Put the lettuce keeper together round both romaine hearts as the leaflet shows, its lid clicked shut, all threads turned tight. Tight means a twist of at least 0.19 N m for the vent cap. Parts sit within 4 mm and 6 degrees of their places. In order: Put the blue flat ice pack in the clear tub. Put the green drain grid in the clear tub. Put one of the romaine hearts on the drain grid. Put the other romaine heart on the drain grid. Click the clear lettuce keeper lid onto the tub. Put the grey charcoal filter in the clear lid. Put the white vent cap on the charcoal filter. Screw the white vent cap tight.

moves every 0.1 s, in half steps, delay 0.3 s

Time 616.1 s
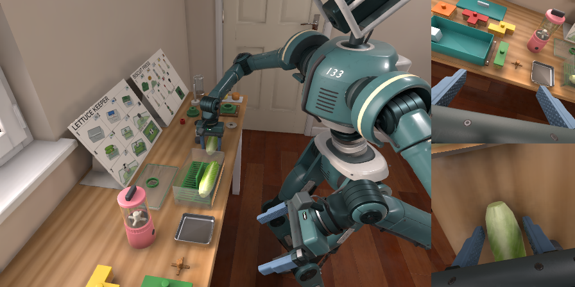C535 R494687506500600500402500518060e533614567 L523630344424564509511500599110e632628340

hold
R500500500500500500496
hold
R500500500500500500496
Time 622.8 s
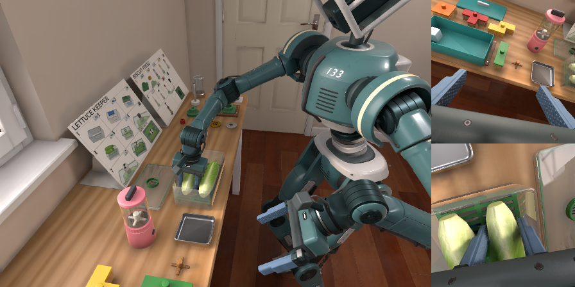C535 R474680440487599503404486523045e511619507 L523630344424564509511500599110e632628340

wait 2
R499500497
R496500487
R492498471
R489496456
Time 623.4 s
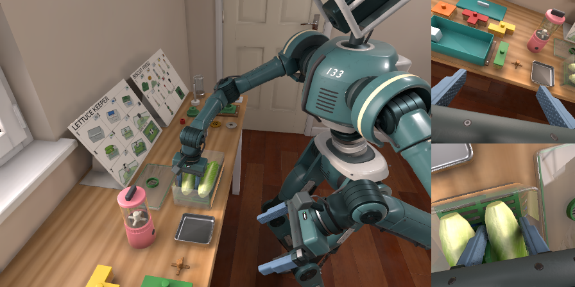C535 R474680440487599503404486523051e511619507 L523630344424564509511500599110e632628340

R489494452
R492496467
R497498487500500500500
hold
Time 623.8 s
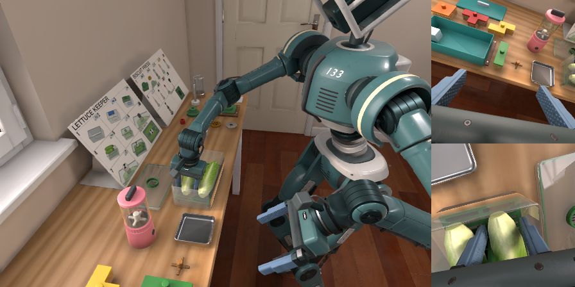C535 R473680435487599503404487523051e512618501 L523630344424564509511500599110e632628340

hold
R500500500498500499496
hold
hold
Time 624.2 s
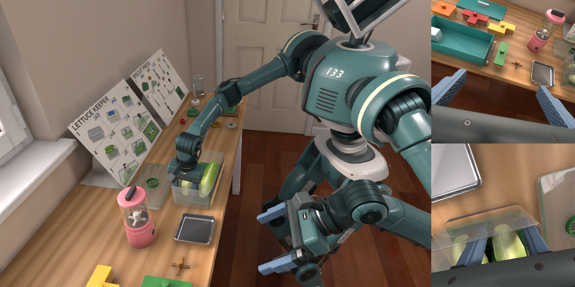C535 R472679431487599503404487523051e512617496 L523630344424564509511500599110e632628340

R501500498500500500496
hold
R500500500502500501496
hold
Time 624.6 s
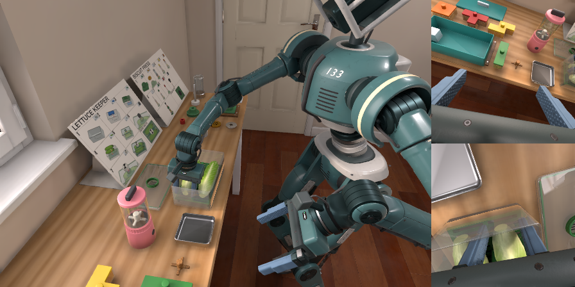C535 R472679431488599503404487523047e512617496 L523630344424564509511500599110e632628340

R500500500500500500500
hold
R496500500
R490498502
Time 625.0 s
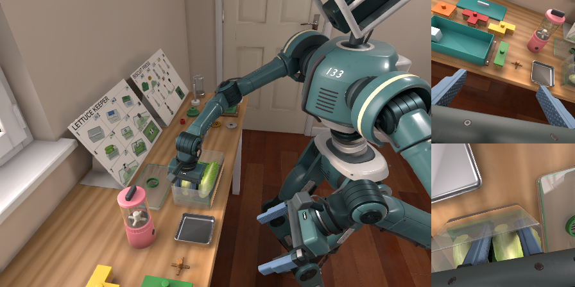C535 R472679431487599503404487523039e512617496 L523630344424564509511500599110e632628340

R486498502498500499497
R487498503
R493498501500500500500
hold
R501490498
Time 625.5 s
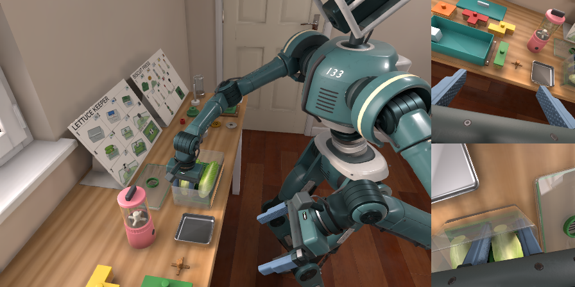C535 R470679431488599503404488523038e512616495 L523630344424564509511500599110e632628340

R504476497
R506460501
R508448506
R509440518
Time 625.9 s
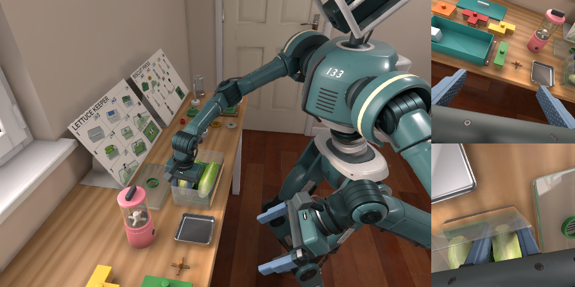C535 R469678431488599503404487524036e512615495 L523630344424564509511500599110e632628340

R508436529
R507446531
R506462523
R503482511
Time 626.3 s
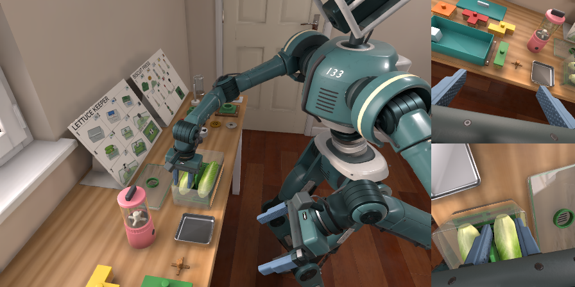C535 R471666433487599502404487523036e509611501 L523630344424564509511500599110e632628340

hold
R500500500
hold
R498498504500500500539
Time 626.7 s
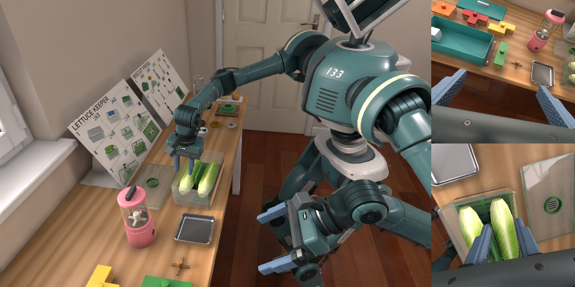C535 R472660437488599502404487524036e508609505 L523630344424564509511500599110e632628340

R484496514497500501500
R462492530494502503500
R436488546479508510500
R420486555462512516500
R416492558448516518500
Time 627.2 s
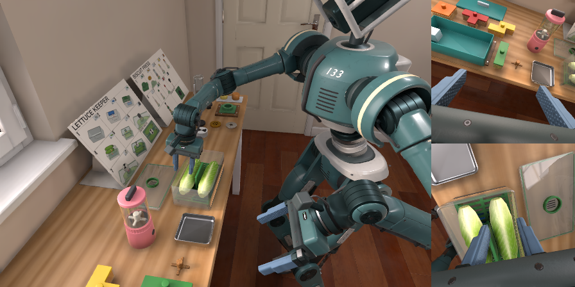C535 R471659438488599502404487524047e508609506 L523630344424564509511500599110e632628340

R421500552441518519500
R431514541437518517500e541556591
R441528530437516517500
R455550522441514514500
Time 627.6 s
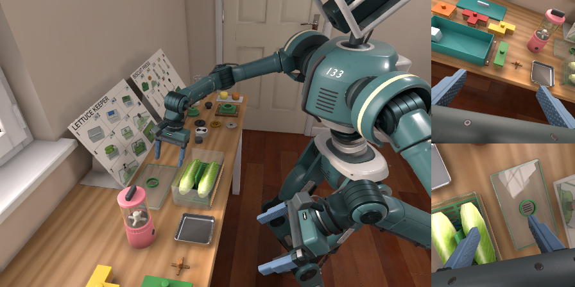C535 R454657450476594475408486537075e510613528 L523630344424564509511500599110e632628340

R467566517447512511500
R481566510465508507500
R494552503483504502500
R499528497
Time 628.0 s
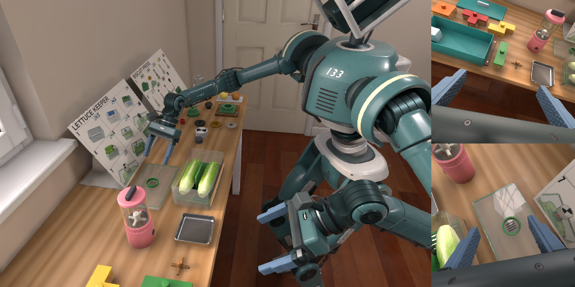C535 R442664456462572442414496551075e520626539 L523630344424564509511500599110e632628340

hold
hold
hold
hold
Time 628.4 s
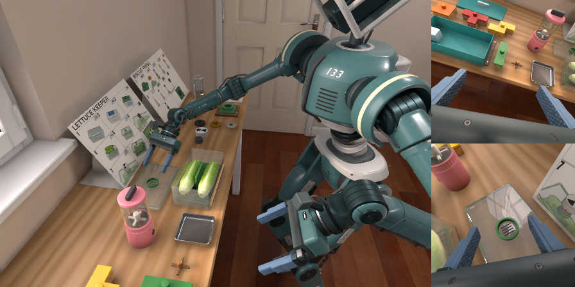C535 R441673457459564435415500553075e522630538 L523630344424564509511500599110e632628340

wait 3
R490510484
R481524472500498500500
R482542473
R490552488
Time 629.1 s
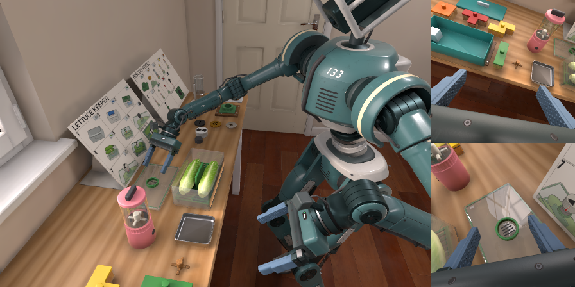C535 R441673457459565435415500553075e522630538 L523630344424564509511500599110e632628340

R497548496499500502500
R500534500
R500518500
hold
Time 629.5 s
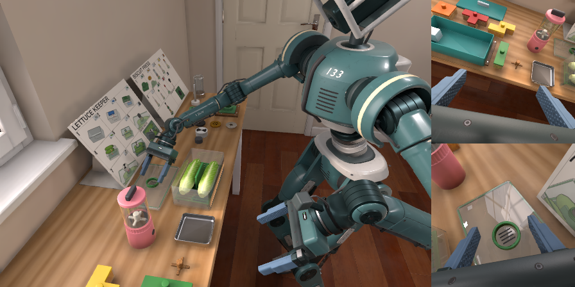C535 R438683452460564435415500552075e521633529 L523630344424564509511500599110e632628340

hold
hold
R500500500500500500460
R500500500500500500460
R500500500500500500460
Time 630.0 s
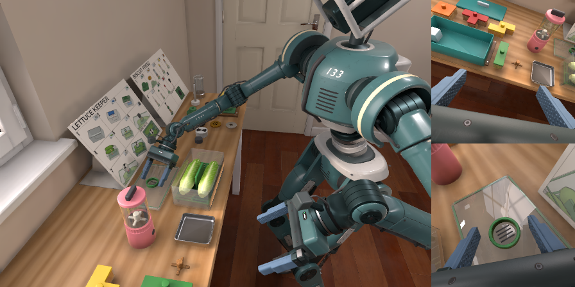C535 R438685452460564435415500552075e522634528 L523630344424564509511500599110e632628340

R500500500500500500460
R500500500500500500460
R500500500500500500460
R500500500500500500490
